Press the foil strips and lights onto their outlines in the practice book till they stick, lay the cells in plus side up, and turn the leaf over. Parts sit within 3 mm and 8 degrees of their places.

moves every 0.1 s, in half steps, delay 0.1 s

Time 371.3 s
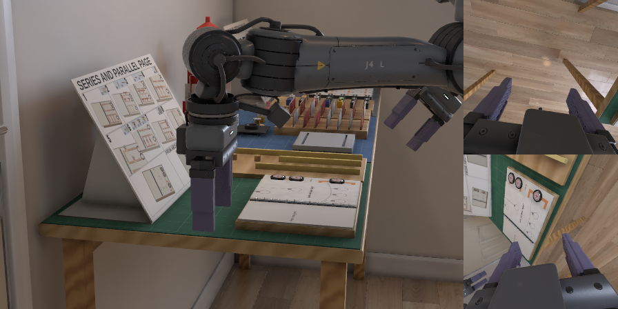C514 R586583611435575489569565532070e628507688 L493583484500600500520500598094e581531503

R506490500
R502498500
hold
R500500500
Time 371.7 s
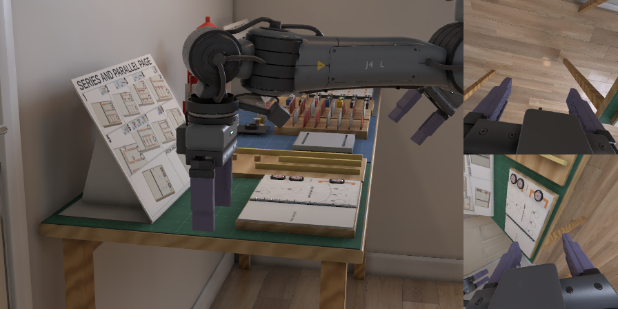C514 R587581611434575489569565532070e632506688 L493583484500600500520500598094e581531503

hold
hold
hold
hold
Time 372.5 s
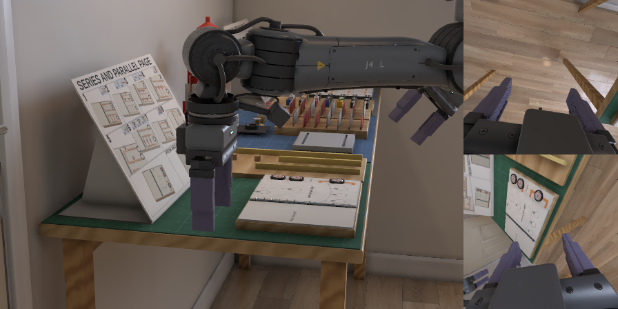C514 R587581611434575489569565532070e632506688 L493583484500600500520500598094e581531503

done
